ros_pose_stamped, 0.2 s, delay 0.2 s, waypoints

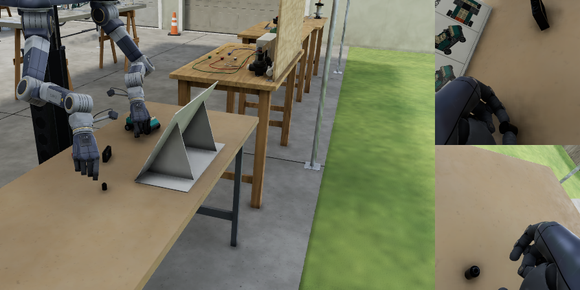R 583 -550 52, 0 0 -100, 72 -70 0, 22, tips 17 21 107, 17 73 108, 7 44 74, -10 40 66, -21 39 60. L 462 -127 12, 0 0 -100, -68 73 0, 3, tips 18 -33 106, 18 -59 108, 7 -44 66, -10 -40 59, -21 -40 53. Base. Camera 1378 -1465 684, -35 85 -40, 92 40 4
right_pose: {position: {x: 0.5826, y: -0.5502, z: 0.0524}, orientation: {x: -0.921, y: -0.390, z: 0.000, w: 0.002}}
right_gripper: {position: 0.0224}
right_thumb: {thumb_x: 0.0166, thumb_y: 0.0208, thumb_z: 0.1068}
right_index: {index_x: 0.0165, index_y: 0.0726, index_z: 0.1078}
right_middle: {middle_x: 0.0065, middle_y: 0.0438, middle_z: 0.0739}
right_ring: {ring_x: -0.0100, ring_y: 0.0405, ring_z: 0.0657}
right_little: {little_x: -0.0215, little_y: 0.0388, little_z: 0.0600}
left_pose: {position: {x: 0.4617, y: -0.1270, z: 0.0120}, orientation: {x: 0.367, y: -0.930, z: 0.000, w: 0.000}}
left_gripper: {position: 0.0032}
left_thumb: {thumb_x: 0.0176, thumb_y: -0.0331, thumb_z: 0.1062}
left_index: {index_x: 0.0182, index_y: -0.0589, index_z: 0.1082}
left_middle: {middle_x: 0.0068, middle_y: -0.0437, middle_z: 0.0659}
left_ring: {ring_x: -0.0095, ring_y: -0.0401, ring_z: 0.0586}
left_little: {little_x: -0.0212, little_y: -0.0399, little_z: 0.0533}
base: {forward: 0.0000, left: 0.0000, turn_left: 0.000}

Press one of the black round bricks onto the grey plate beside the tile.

right_pose: {position: {x: 0.5823, y: -0.5500, z: 0.0518}, orientation: {x: -0.920, y: -0.392, z: 0.000, w: 0.002}}
right_gripper: {position: 0.0170}
right_thumb: {thumb_x: 0.0165, thumb_y: 0.0247, thumb_z: 0.1068}
right_index: {index_x: 0.0167, index_y: 0.0664, index_z: 0.1078}
right_middle: {middle_x: 0.0066, middle_y: 0.0438, middle_z: 0.0739}
right_ring: {ring_x: -0.0101, ring_y: 0.0405, ring_z: 0.0652}
right_little: {little_x: -0.0212, little_y: 0.0388, little_z: 0.0600}
left_pose: {position: {x: 0.4523, y: -0.0757, z: 0.0741}, orientation: {x: 0.250, y: -0.968, z: 0.005, w: 0.004}}
left_gripper: {position: 0.0000}
left_thumb: {thumb_x: 0.0181, thumb_y: -0.0387, thumb_z: 0.1031}
left_index: {index_x: 0.0194, index_y: -0.0509, index_z: 0.1043}
left_middle: {middle_x: 0.0068, middle_y: -0.0437, middle_z: 0.0635}
left_ring: {ring_x: -0.0097, ring_y: -0.0402, ring_z: 0.0583}
left_little: {little_x: -0.0211, little_y: -0.0406, little_z: 0.0517}
base: {forward: 0.0001, left: -0.0002, turn_left: 0.000}
